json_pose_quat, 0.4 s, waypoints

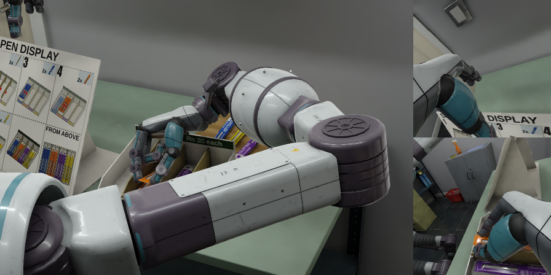R 551 -278 67, -72 24 -65, 34 94 -3, 6, tips 21 40 153, 23 77 155, 9 56 79. L 783 6 321, 0 0 -100, -100 0 0, 119, tips 22 14 152, 30 -130 154, 6 -130 154. Base. Camera -589 -543 852, 85 10 -52, 9 -99 -5
{"right": {"position": [0.551, -0.278, 0.067], "rotation": [0.412, -0.164, -0.894, -0.059], "gripper": 0.006, "thumb": [0.021, 0.040, 0.153], "index": [0.023, 0.077, 0.155], "middle": [0.009, 0.056, 0.079]}, "left": {"position": [0.783, 0.006, 0.321], "rotation": [0.000, 0.707, -0.707, 0.000], "gripper": 0.119, "thumb": [0.022, 0.014, 0.152], "index": [0.030, -0.130, 0.154], "middle": [0.006, -0.130, 0.154]}, "base": [0.000, 0.000, 0.000]}

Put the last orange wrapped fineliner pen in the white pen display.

{"right": {"position": [0.553, -0.277, 0.070], "rotation": [0.409, -0.160, -0.897, -0.056], "gripper": 0.000, "thumb": [0.024, 0.056, 0.149], "index": [0.026, 0.064, 0.151]}}
